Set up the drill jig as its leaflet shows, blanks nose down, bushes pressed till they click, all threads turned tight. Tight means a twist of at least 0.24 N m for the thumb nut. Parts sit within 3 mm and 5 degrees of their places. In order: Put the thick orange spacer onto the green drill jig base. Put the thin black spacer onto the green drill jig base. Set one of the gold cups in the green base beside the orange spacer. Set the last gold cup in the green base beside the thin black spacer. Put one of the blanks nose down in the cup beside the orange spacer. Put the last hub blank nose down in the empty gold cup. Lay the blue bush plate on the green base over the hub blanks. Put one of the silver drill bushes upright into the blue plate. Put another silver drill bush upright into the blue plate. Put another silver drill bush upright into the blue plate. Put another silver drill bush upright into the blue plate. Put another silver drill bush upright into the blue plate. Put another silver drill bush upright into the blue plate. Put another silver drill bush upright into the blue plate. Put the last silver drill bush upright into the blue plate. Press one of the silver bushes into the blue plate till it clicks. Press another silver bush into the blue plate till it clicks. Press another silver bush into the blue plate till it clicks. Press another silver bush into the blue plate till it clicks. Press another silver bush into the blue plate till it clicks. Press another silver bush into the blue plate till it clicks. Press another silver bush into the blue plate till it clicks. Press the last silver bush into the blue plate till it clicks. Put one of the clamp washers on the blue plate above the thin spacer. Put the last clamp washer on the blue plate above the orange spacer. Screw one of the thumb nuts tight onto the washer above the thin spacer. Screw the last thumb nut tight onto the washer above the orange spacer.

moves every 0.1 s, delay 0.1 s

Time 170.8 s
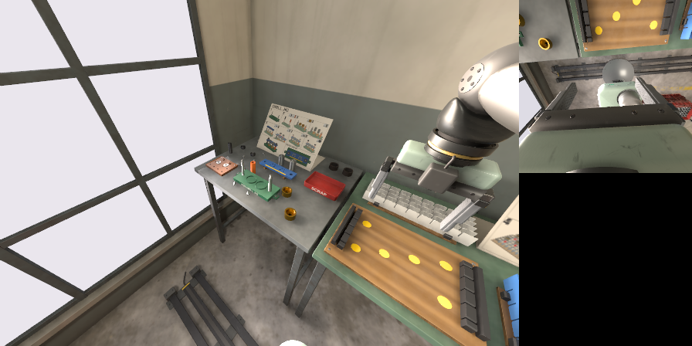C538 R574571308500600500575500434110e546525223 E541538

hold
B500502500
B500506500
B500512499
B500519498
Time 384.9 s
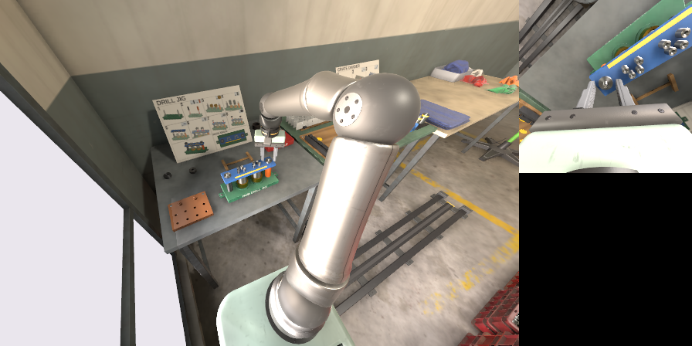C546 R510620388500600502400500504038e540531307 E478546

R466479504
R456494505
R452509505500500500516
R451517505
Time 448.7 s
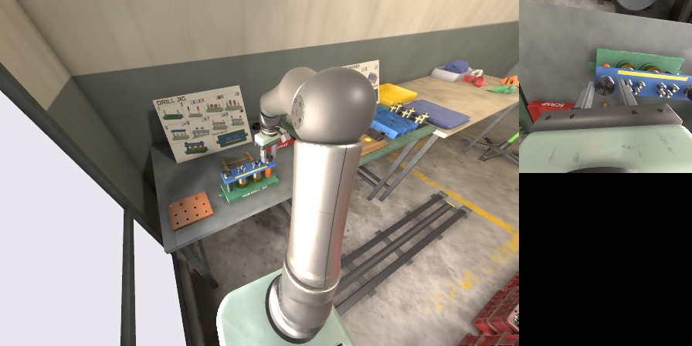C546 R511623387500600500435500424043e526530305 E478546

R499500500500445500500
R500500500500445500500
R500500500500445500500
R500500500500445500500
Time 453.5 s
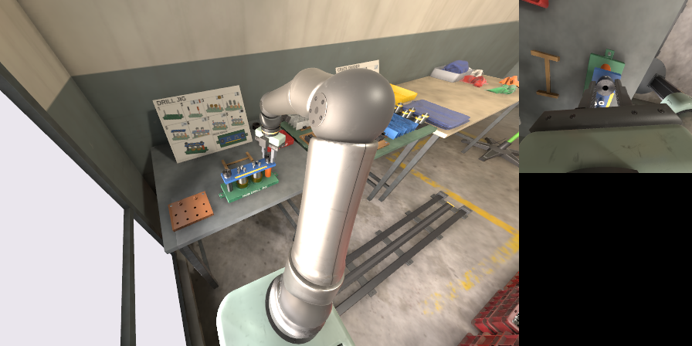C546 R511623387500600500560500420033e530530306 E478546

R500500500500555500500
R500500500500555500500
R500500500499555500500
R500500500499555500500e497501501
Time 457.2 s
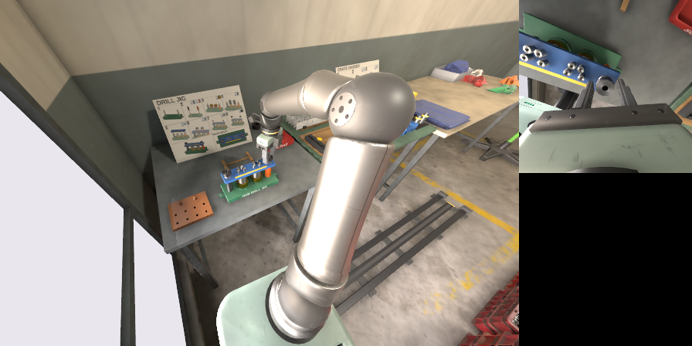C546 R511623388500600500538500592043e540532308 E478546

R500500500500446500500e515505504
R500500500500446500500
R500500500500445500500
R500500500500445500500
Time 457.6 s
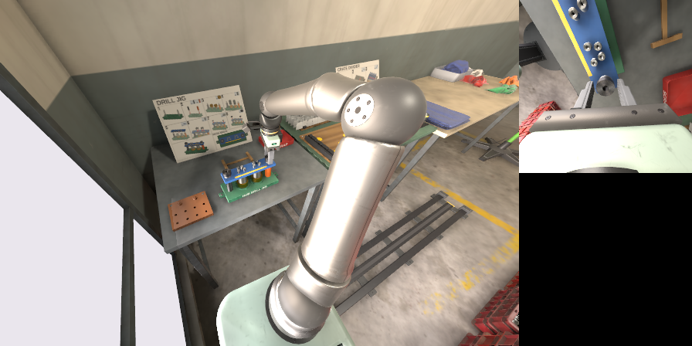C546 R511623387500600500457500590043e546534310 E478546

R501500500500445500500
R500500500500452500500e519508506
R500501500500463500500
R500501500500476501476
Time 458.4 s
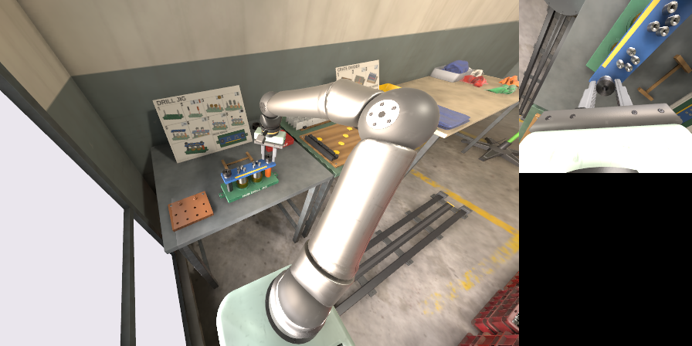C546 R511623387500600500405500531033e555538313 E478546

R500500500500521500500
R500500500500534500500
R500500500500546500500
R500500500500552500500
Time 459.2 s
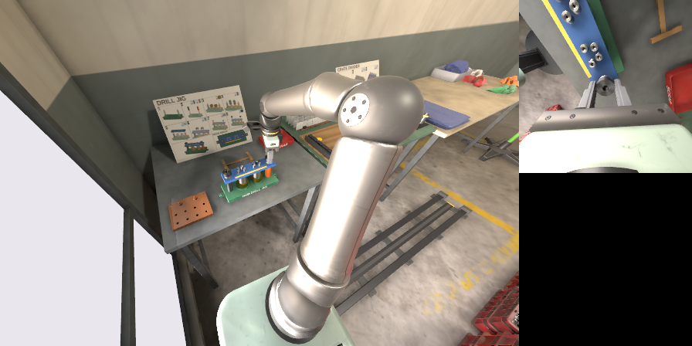C546 R511623387500600500506500600033e542533309 E478546

R500500500500553500500
R500500500500554500500
R500500500499554500500
R500500500499554500500
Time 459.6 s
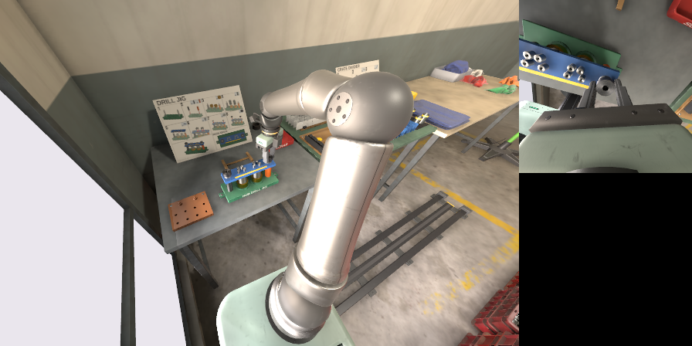C546 R511624388500600500577500564033e537531308 E478546

R500500500500554500500
R500500500500554500500
R500500500500554500500e495500500
R500500500500554500500
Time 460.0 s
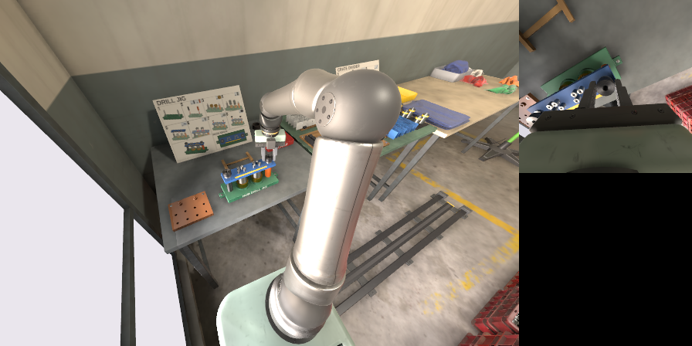C546 R511624387500600500599500486033e533530307 E478546

R500500500500553500500
R500500500500553500500
R500500500500554500500
R500500500500554500500
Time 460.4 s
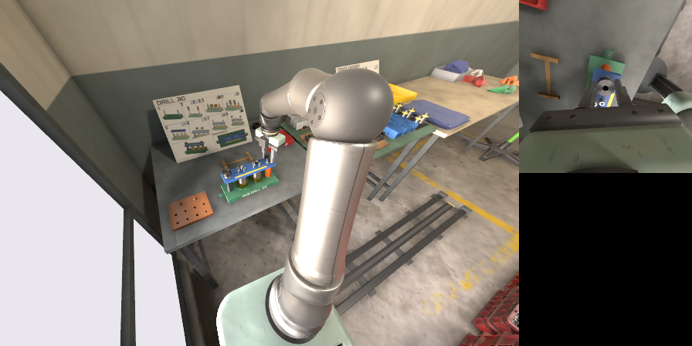C546 R511624387500600500558500418033e530530306 E478546

R500500500500554500500
R500500500500548500500
R500500500500538500500
R500500500500524500500
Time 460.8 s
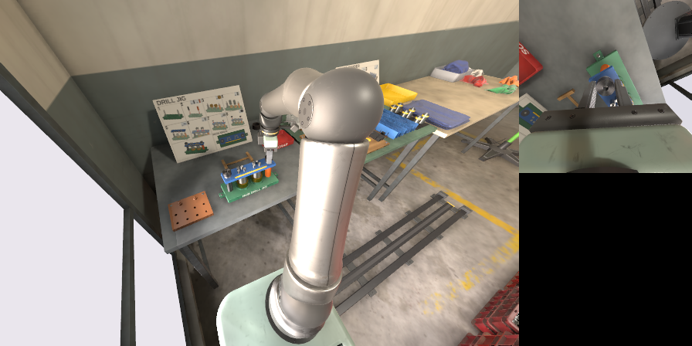C546 R511624387500600500491500400032e527530306 E478546

R500500500500510500500
hold
hold
R500500500500513500500
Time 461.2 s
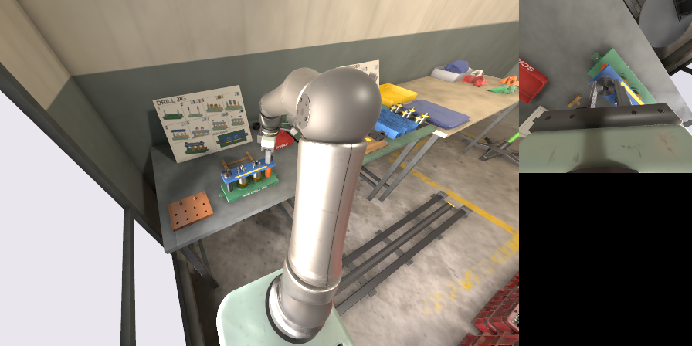C546 R511624387500600500482500402031e526530306 E478546

R500500500500526500500
R500500500500530500500e500500501
R500500500500527500500
R500500500500517500500
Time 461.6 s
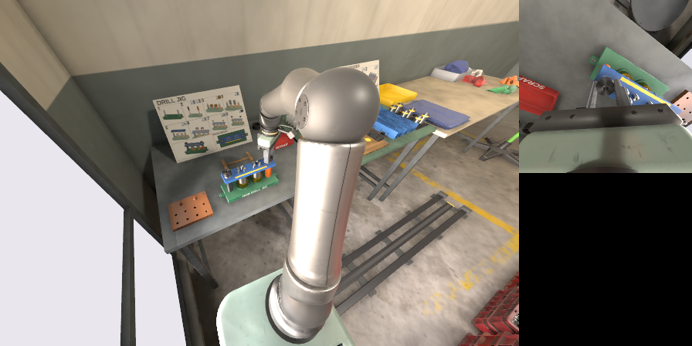C546 R511624388500600500447500415031e526530306 E478546

hold
hold
R500499500500502500512
hold
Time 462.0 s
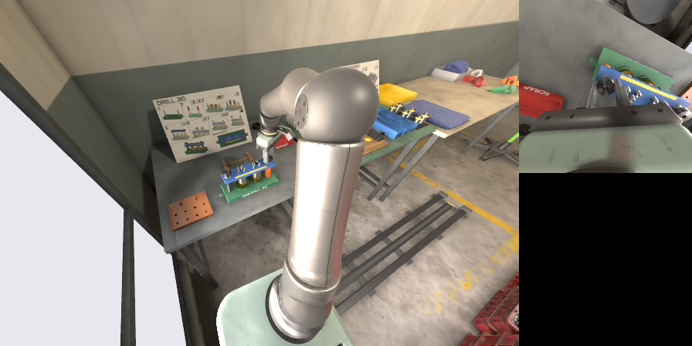C546 R511624388500600500444500417043e526530306 E478546

R500500500500502500500
hold
hold
hold
R500489500
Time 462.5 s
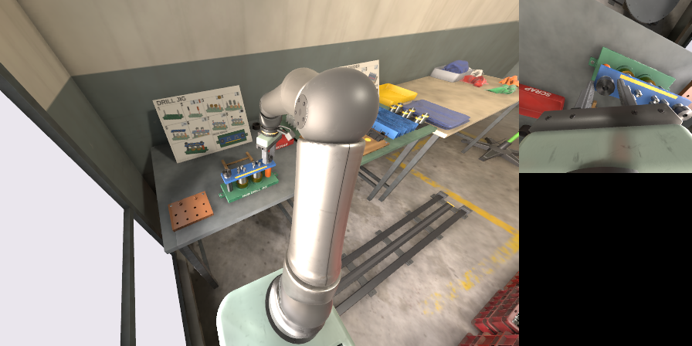C546 R511624388500600500442500418043e526530306 E478546

R498476498
R489468493500499500500
R480467489500498500540
R475466486500498500540
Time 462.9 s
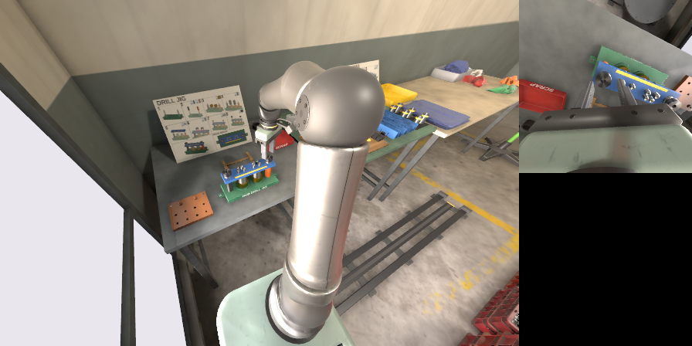C546 R507613385500600500443500418044e524528300 E478546

R475466485500497500540
R475467486499497500527
R477469487499498500500
R481477489500498500500
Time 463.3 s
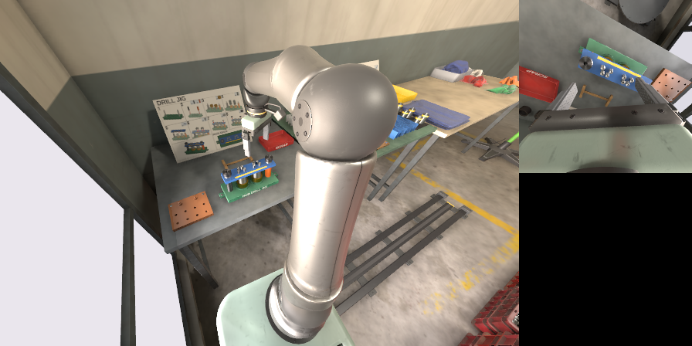C546 R496598379500600500446500416110e523526293 E478546

R486485491
R492493496
hold
hold
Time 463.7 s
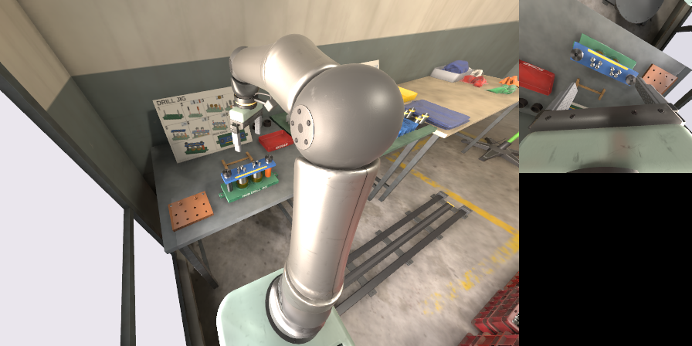C546 R491592376500600500448500415110e522525291 E478546

hold
hold
hold
hold
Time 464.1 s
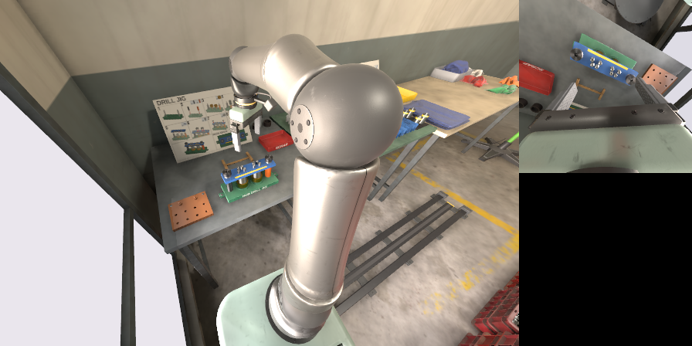C546 R491593376500600500448500415110e522525291 E478546

hold
hold
hold
hold
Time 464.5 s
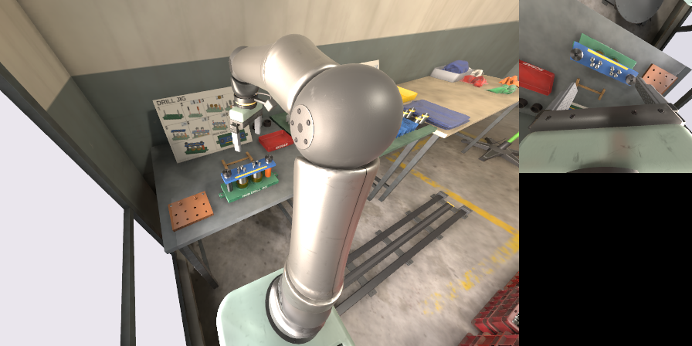C546 R491593376500600500448500415110e522525291 E478546

done
